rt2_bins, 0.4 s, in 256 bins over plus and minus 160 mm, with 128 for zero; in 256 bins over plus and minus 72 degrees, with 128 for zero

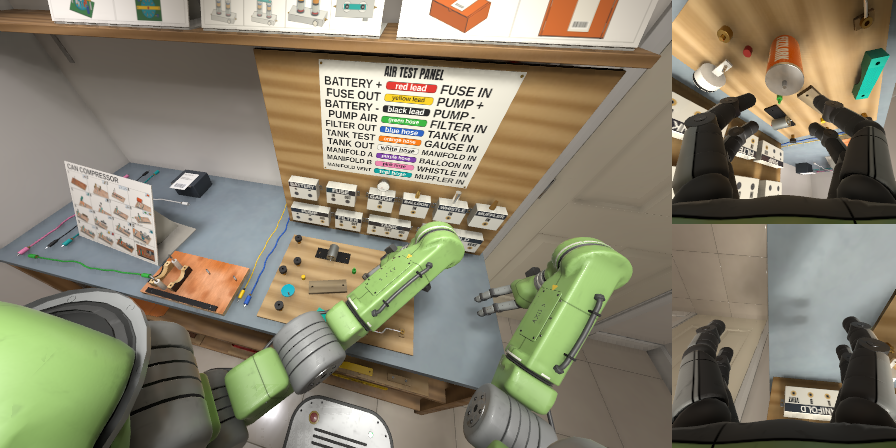R 447 -370 149, 11 -5 -99, -8 99 -6, 126, tips 18 -74 147, 18 74 147, -18 74 147, -18 -74 147. L 481 -27 145, 22 36 -91, -85 53 0, 63, tips 19 40 146, 18 -40 147, -18 -39 147, -18 40 146. Base. Camera 110 16 743, 65 15 -74, 23 -97 0

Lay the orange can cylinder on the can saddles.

0 128 128 128 128 128 128 0 128 128 128 128 128 128 128 128 128 128 128 128 123 120 117 146 116 127 127 128 128 128 128 128 128 128 128 128 128 128 128 128 128 128
